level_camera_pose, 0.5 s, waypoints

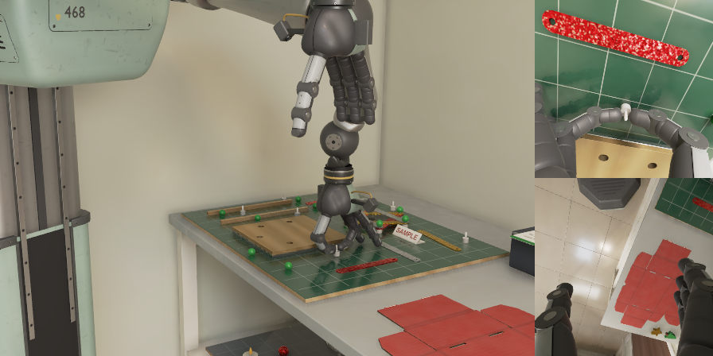R 86 136 912, 0 100 0, 59 0 81, 126, tips 0 -75 145, 23 74 147, 0 74 147, -23 74 147. L 142 468 1291, 0 100 -1, -78 0 -62, 7, tips 0 15 129, 23 -97 134, 0 -10 131, -23 -93 137. Base. Camera 487, 0 24 97, 100 0 0
R521534478500600500559500581126t500500500i500500500m500500500r500500500 L536617573500600499422500438007t500500500i500500500m500500500r500500500 B500500500

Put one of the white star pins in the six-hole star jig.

L535613573501600500421501439003t500498499i500505504m500502499r500497498
